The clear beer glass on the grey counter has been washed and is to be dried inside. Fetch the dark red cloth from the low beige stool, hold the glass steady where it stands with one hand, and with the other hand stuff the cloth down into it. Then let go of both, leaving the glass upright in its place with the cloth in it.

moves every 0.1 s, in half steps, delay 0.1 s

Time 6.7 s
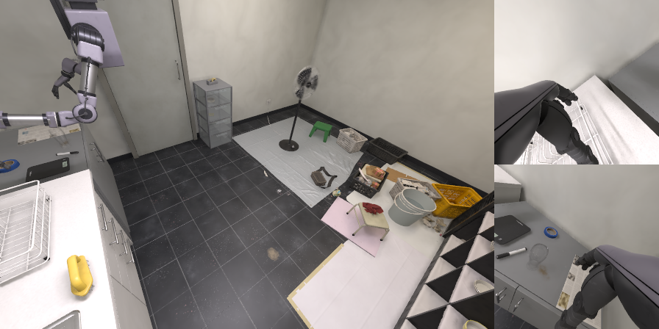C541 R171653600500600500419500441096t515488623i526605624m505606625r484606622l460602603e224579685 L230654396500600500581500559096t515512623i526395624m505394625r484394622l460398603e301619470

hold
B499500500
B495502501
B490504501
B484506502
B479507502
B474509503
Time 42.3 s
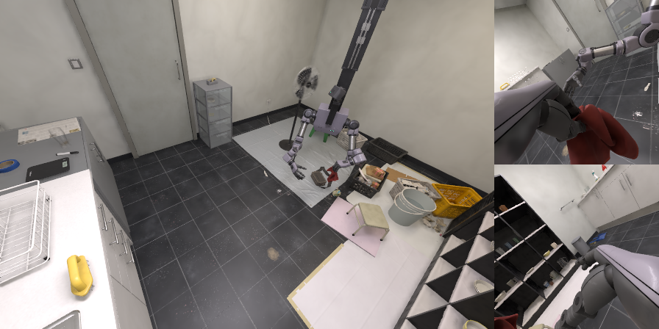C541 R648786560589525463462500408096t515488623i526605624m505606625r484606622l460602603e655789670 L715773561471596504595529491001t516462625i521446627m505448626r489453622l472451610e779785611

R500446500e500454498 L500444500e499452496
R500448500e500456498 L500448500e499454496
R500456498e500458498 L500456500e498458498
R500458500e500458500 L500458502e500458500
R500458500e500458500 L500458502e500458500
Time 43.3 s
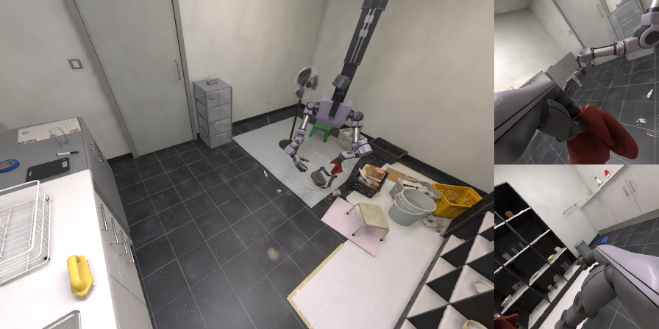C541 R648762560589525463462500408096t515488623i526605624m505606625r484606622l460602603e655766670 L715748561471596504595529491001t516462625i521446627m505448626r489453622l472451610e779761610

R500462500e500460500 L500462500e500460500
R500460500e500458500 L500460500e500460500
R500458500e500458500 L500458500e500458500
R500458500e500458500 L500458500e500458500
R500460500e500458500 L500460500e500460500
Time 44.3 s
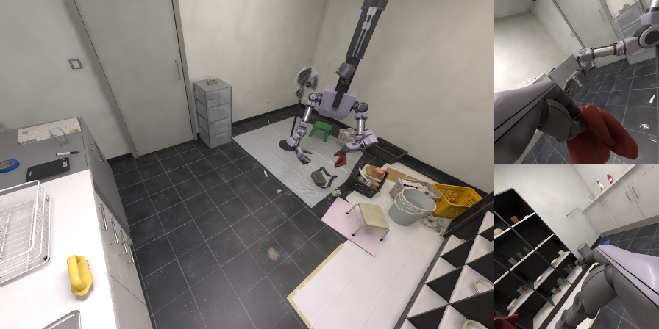C541 R648741560589525463462500408096t515488623i526605624m505606625r484606622l460602603e655744670 L715728561471596504595529491001t516462625i521446627m505448626r489453622l472451610e779739610

R500460500e500458500 L500460500e500458500
R500464500e500458500 L500464500e499460504
R500474500e500462502 L500472500e501466506
R500484500e500476502 L500484500e501478504
hold
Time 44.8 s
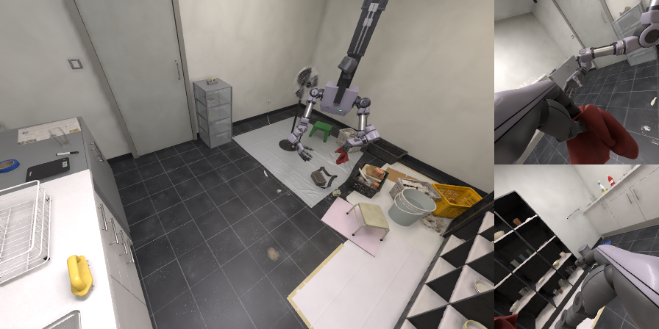C541 R648733560589525463462500408096t515488623i526605624m505606625r484606622l460602603e655734670 L715719561471596504595529491001t516462625i521446627m505448626r489453622l472451610e780730611

hold
hold
hold
hold
L500498500
R500494500 L500492500
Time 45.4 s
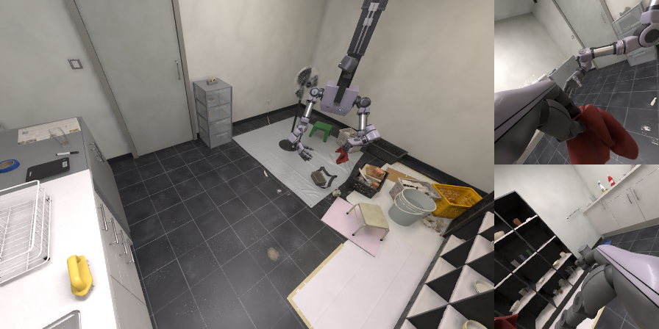C541 R648733560589525463462500408096t515488623i526605624m505606625r484606622l460602603e655734670 L715719561471596504595529491001t516462625i521446627m505448626r489453622l472451610e779730611

R500484500e500484500 L500484500e500484500
R498474500e500472500 L500474500e500472502
R498464500e500462500 L500466500e500464502
R500458500e500460500 L500460500e500460498
R500448500e500456498 L500448500e499454496
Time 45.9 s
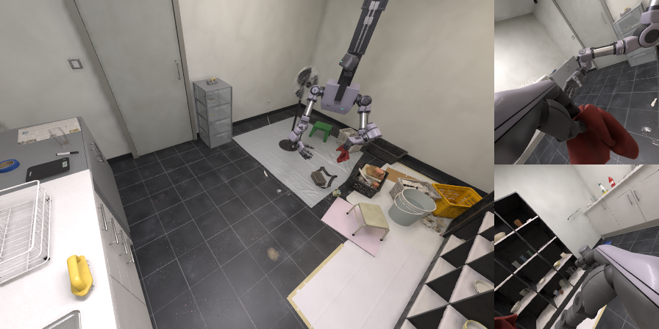C541 R648725560589525463462500408096t515488623i526605624m505606625r484606622l460602603e655727670 L715712562471596504595529491001t516462625i521446627m505448626r489453622l472451610e779723611

R500448500e500456498 L500446500e499452494
R500456498e500458500 L500454500e498458498
R500460500e500458500 L500460500e500458500
R500458500e500456500 L500458500e500456500
R500456500e500456500 L500458500e500456500
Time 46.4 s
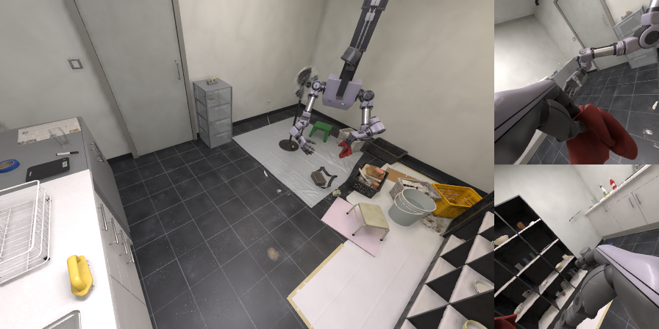C541 R648713560589525463462500408096t515488623i526605624m505606625r484606622l460602603e655715670 L715699561471596504595529491001t516462625i521446627m505448626r489453622l472451610e779711610

R500456500e500458500 L500456500e500456500
R500454500e500458500 L500454500e500456498
R500458500e500460500 L500458500e500458498
R500460500e500460500 L500460500e500460500
R500462500e500458500 L500462500e500460502
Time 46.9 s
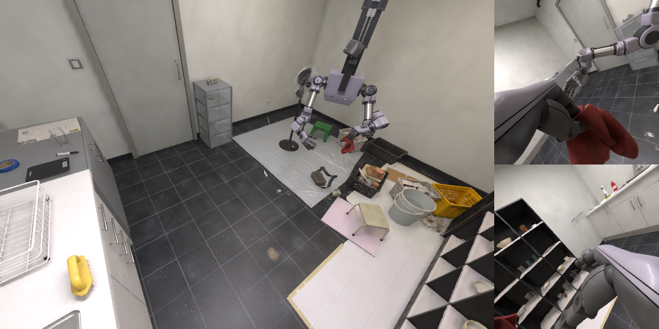C541 R648702560589525463462500408096t515488623i526605624m505606625r484606622l460602603e655704670 L715689561471596504595529491001t516462625i521446627m505448626r489453622l472451610e779700610

R500460500e500458500 L500458500e500458500
R500456500e500458500 L500456500e500456500
R500458500e500458500 L500458500e500458500
R500458500e500458500 L500460500e500458500
R500460500e500460500 L500460500e500460500
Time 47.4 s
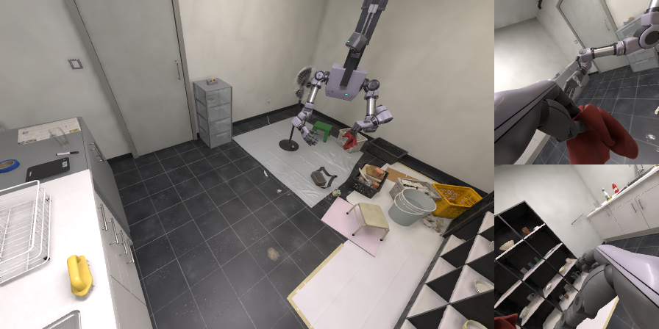C541 R648691560589525463462500408096t515488623i526605624m505606625r484606622l460602603e655693670 L715678561471596504595529491001t516462625i521446627m505448626r489453622l472451610e779689610

R500460500e500458500 L500458500e500458500
R500458500e500458500 L500458500e500458500
R500458500e500458500 L500460500e500458500
R500456500e500458500 L500458500e500458500
R500460500e500458500 L500458500e500458500
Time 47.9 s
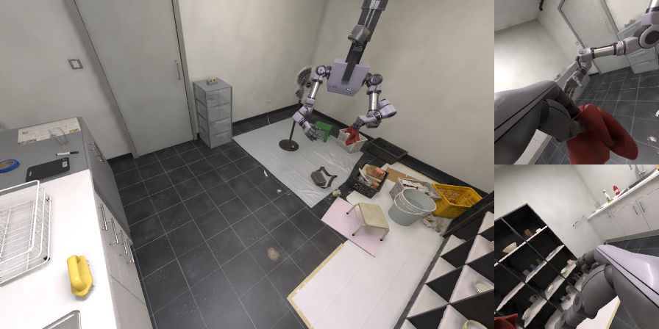C541 R648679560589525463462500408096t515488623i526605624m505606625r484606622l460602603e655682670 L715666561471596504595529491001t516462625i521446627m505448626r489453622l472451610e779678610

R500462500e500458500 L500460500e500458502
R500468500e500458502 L500468500e501462506
R500478500e500468502 L500480500e501472506
R500488500 L500488500
hold
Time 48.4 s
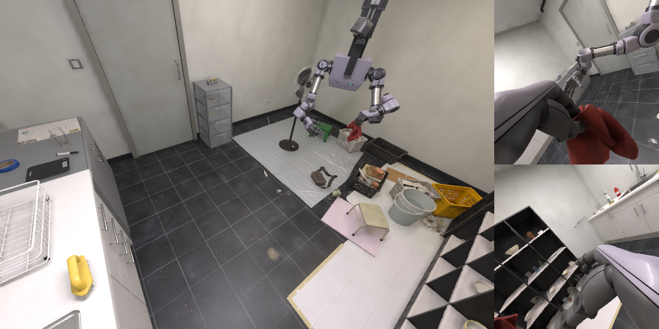C541 R648672560589525463462500408096t515488623i526605624m505606625r484606622l460602603e655673670 L715659561471596504595529491001t516462625i521446627m505448626r489453622l472451610e780669611

hold
hold
hold
hold
hold
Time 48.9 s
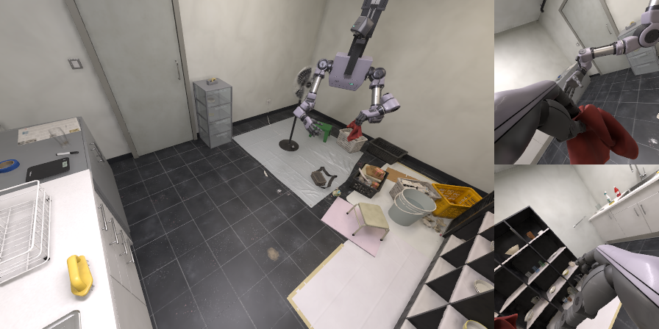C541 R648672560589525463462500408096t515488623i526605624m505606625r484606622l460602603e655673670 L715659561471596504595529491001t516462625i521446627m505448626r489453622l472451610e779669611

hold
B501499500
B503496499
B506492498
B509488498
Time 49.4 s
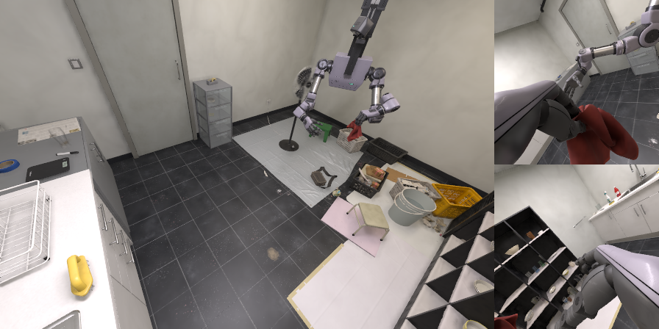C541 R647672559589525463462500408096t515488623i526605624m505606625r484606622l460602603e653673670 L713659561471596504595529491001t516462625i521446627m505448626r489453622l472451610e777669610

B513483497
B516479496
B519475495
B522472494
B525468493
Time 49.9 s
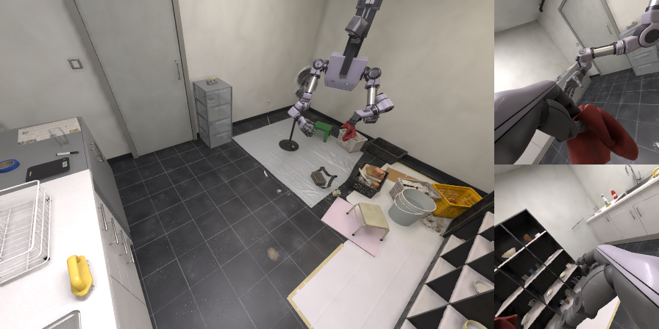C541 R629672558589525461460500408096t515488623i526605624m505606625r484606622l460602603e638673669 L696659559471596505595529489001t516462625i521446627m505448626r489453622l472451610e762669607

B528464493
B531460492
B532458492
B535455491
B537453490
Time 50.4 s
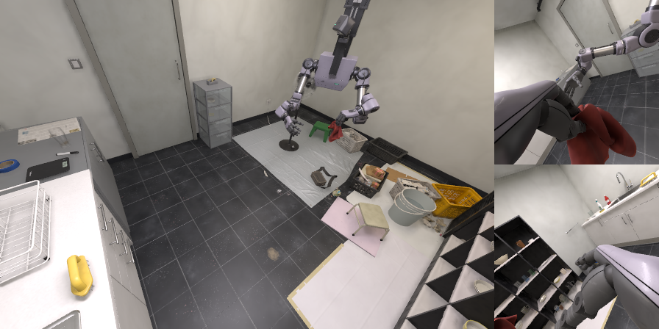C541 R599672556588525459457500410096t515488623i526605624m505606625r484606622l460602603e611673666 L666659554472596505595529486001t516463625i521446627m505448626r489453622l472451610e733669601

B539449489
B541447489
B542445489
B544443489
B544443489
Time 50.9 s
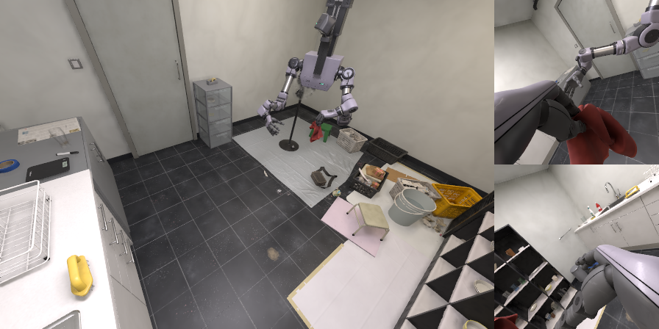C541 R558672554586525455454500411096t515488623i526605624m505606625r484606622l460602603e575673664 L624659550472596506594529482001t516462625i521446627m505448626r489453622l472451610e693669594

B545441488
B545441488
B546439488
B547439488
B547439488
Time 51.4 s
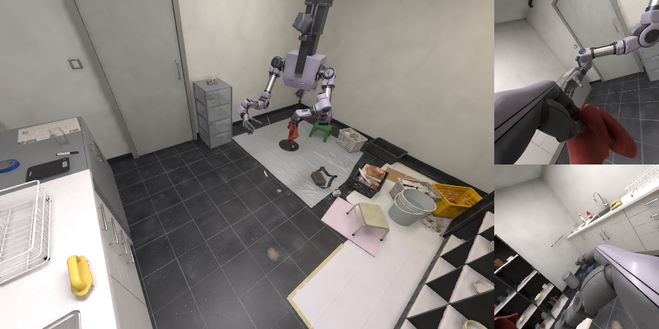C541 R512672555584525451450500414096t515488623i526605624m505606625r484606622l460602603e534673664 L578659548472596508593529478001t516462625i521446627m505448626r489453622l472451610e649669588

B546440488
B546440488
B545441488
B544442488
B542445489
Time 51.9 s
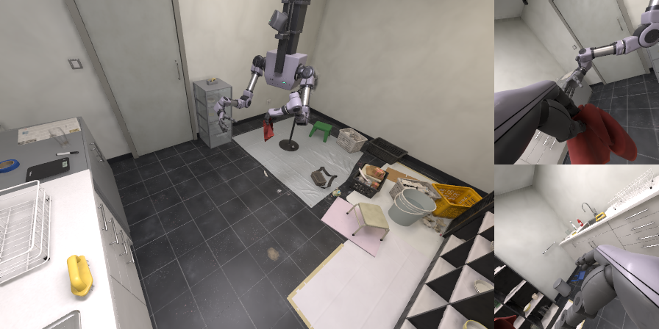C541 R471672557582525448446500416096t515488623i526605624m505606625r484606622l460602603e493673665 L537659547472596509592529475001t516462625i521446627m505448626r489453622l472451610e605669584

B541448489
B540448489
B538451490
B535454491
B533457492
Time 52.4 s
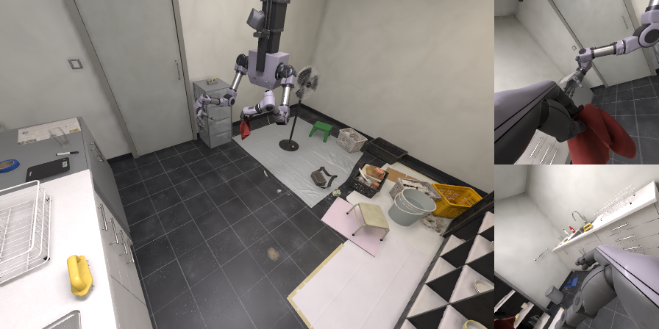C541 R429672561579525445443500418096t515488623i526605624m505606625r484606622l460602603e459673667 L494659548473596510591529471001t516462625i521446627m505448626r489453622l472451610e568669582

B531460492
B529463492
B526467493
B522471494
B519475495
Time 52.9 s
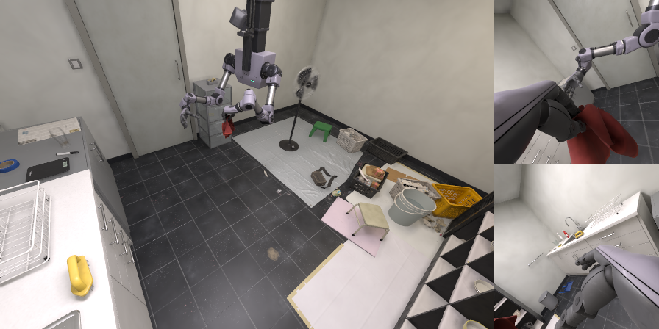C541 R404672564578525443441500419096t515488623i526605624m505606625r484606622l460602603e435673670 L469659549473596511590529468000t516462625i521446627m505448626r489453622l472451610e542669582

B517479496
B514482497
B511486497
B507491498
B504495499
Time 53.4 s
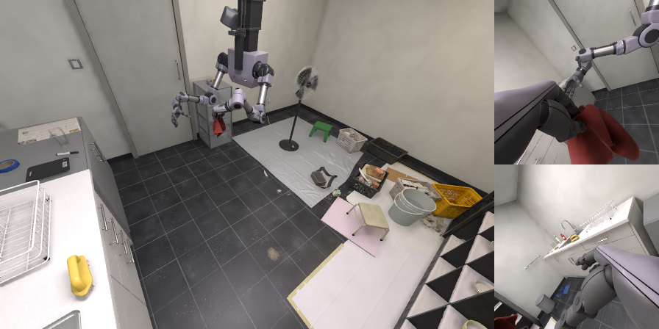C541 R390672566577525442440500420096t515488623i526605624m505606625r484606622l460602603e424673671 L455659551473596511590529467001t516462625i521446627m505448626r489453622l472451610e530669582

hold
B503497499
B508494498
B513490498
B517487497
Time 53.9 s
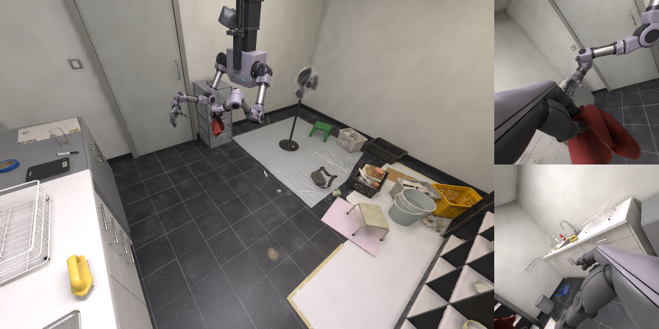C541 R386672566577525441439500420096t515488623i526605624m505606625r484606622l460602603e420673671 L451659551473596511590529467001t516462625i521446627m505448626r489453622l472451610e525669581

B521484496
B525480495
B529477495
B532474494
B535472493
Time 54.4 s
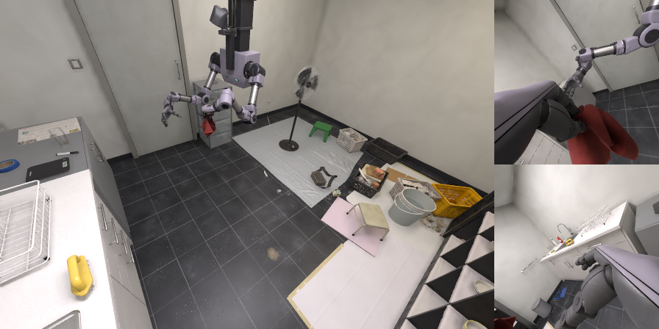C541 R366672564576525440438500422096t515488623i526605624m505606625r484606622l460602603e403673669 L430659548473596512589529465000t516462625i521446627m505448626r489453622l472451610e506669578

B539470492
B542467492
B545465491
B548462491
B550460490
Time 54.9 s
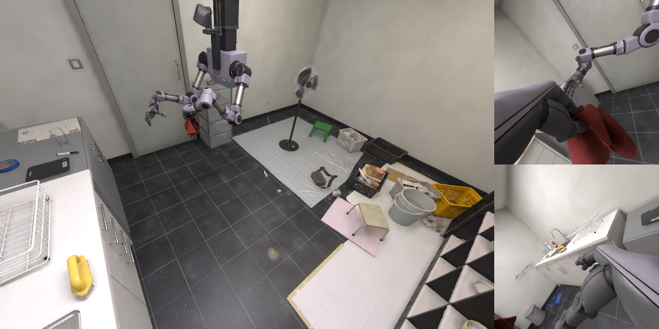C541 R338672563574525438436500423096t515488623i526605624m505606625r484606622l460602603e374673667 L402659545474596512588529463000t516462625i521446627m505448626r489453622l472451610e475669572

B552458490
B555456489
B556456489
B557455489
B558454489
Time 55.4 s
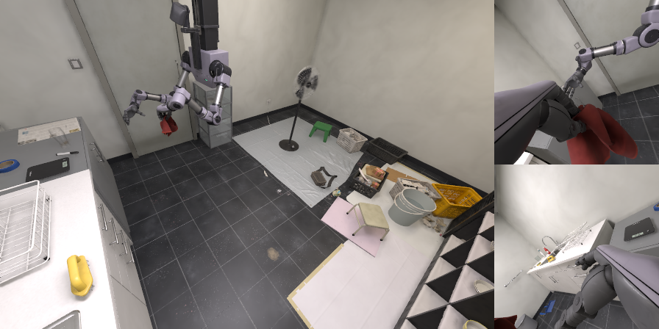C541 R293672563571525435433500426096t515488623i526605624m505606625r484606622l460602603e338673665 L356659542474596513586529459000t516462625i521446627m505448626r489453622l472451610e434669567

B560452488
B560452488
B560452488
B560452489
B560452489
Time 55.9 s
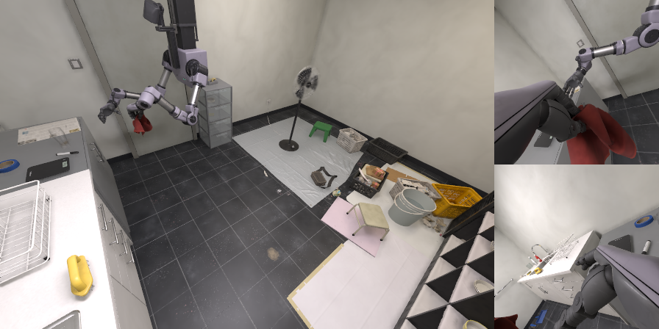C541 R249672565569525432429500429096t515488623i526605624m505606625r484606622l460602603e297673665 L311659542475596515585529455000t516462625i521445627m505448626r489453622l472451610e390669563

B560452489
B557455489
B556455489
B555456489
B553458489
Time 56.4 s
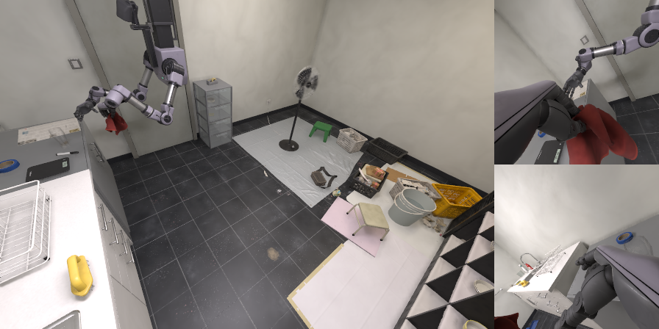C541 R210672569566525429427500432096t515488623i526605624m505606625r484606622l460602603e259673667 L271659543476596515583529452000t516462625i521445627m505448626r489453622l472451610e347669561

B552459490
B548462491
B545464491
B543466491
B539469492
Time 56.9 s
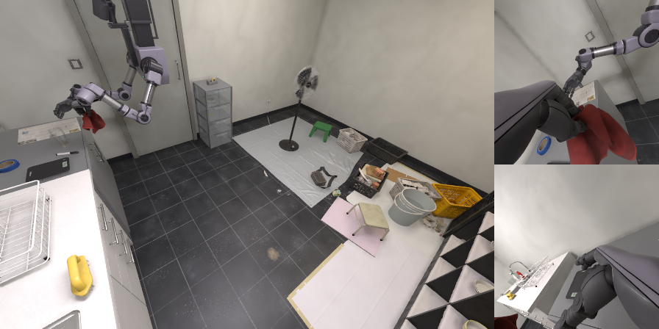C541 R170672574563525427424500435096t515488623i526605624m505606625r484606622l460602603e226673670 L230659545476596516581529449000t516462625i521445627m505448626r489453622l472451610e310669560

B536471493
B534473494
B530476495
B525480495
B521484496
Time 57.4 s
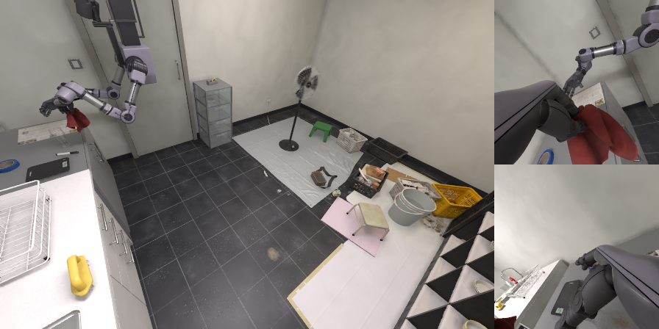C541 R146672577562525425423500436096t515488623i526605624m505606625r484606622l460602603e205673672 L206658548477596517580529447000t516462625i521445627m505448626r489453622l472451610e287669561

B518486496
B515489497
B510492498
B505496499
hold
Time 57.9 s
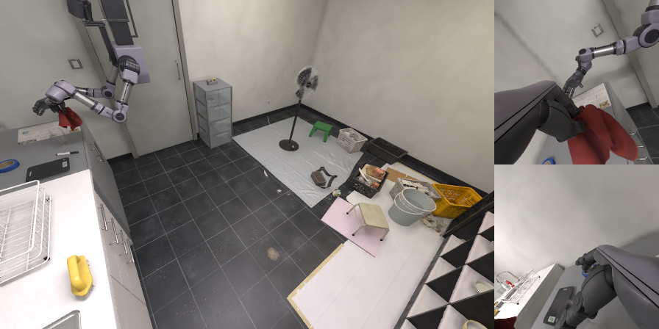C541 R137672579561525425422500437096t515488623i526605624m505606625r484606622l460602603e196673673 L197658549477596517579529446000t517462625i521445627m505448626r489453622l472451610e277669561

hold
hold
hold
hold
hold
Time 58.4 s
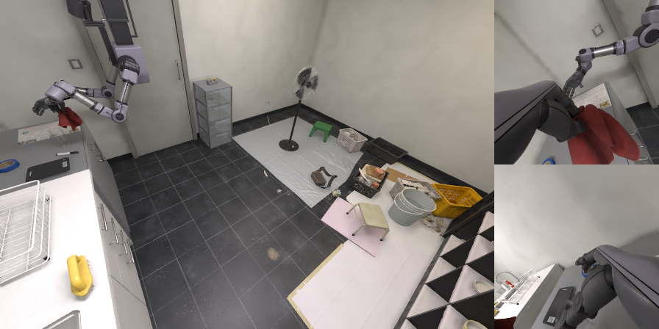C541 R137672579561525425422500437096t515488623i526605624m505606625r484606622l460602603e197673673 L197659549477596517579529446000t516462625i521445627m505448626r489453622l472451610e277669561

hold
hold
hold
hold
hold
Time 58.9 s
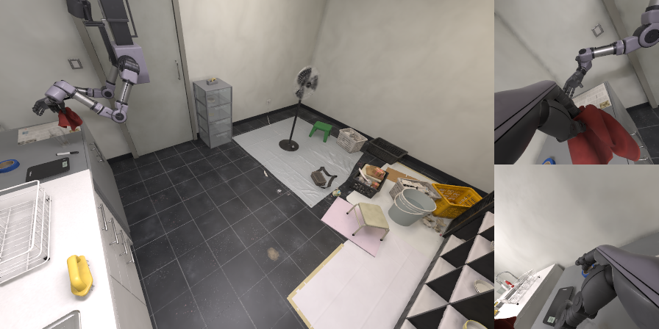C541 R137672579561525425422500437096t515488623i526605624m505606625r484606622l460602603e196673673 L197659549477596517579529446000t516462625i521445627m505448626r489453622l472451610e277669561

hold
hold
hold
hold
hold
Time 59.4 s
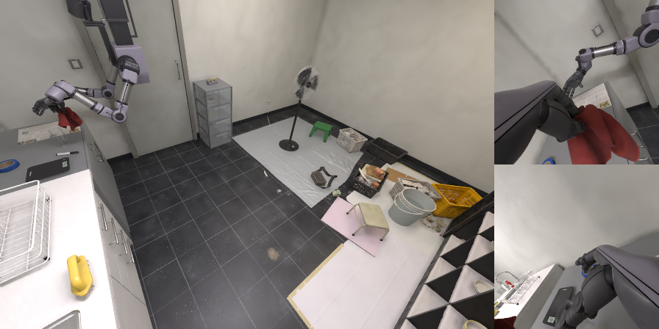C541 R137672579561525425422500437096t515488623i526605624m505606625r484606622l460602603e196673673 L197659549477596517579529446000t516462625i521445627m505448626r489453622l472451610e277669561

hold
R500502500
R501510496 L496502497500498500500
R502520490 L491504494502496498500
R504536482500498500500 L486506489503494496500
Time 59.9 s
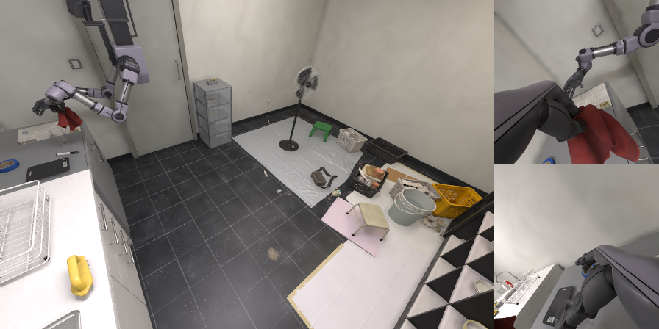C541 R138674578561525425422500437096t515488623i526605624m505606625r484606622l460602603e197673672 L196659548477596518580529448000t516462625i521445627m505448626r489453622l472451610e277669561

R507552475502498502500 L482506486503492496500
R513568468 L480506486503492496500
R517580465504498503500 L480508486503492496500
R524586464504498503500 L484506489502492498500
R525580468504498503500 L487504493500494500500
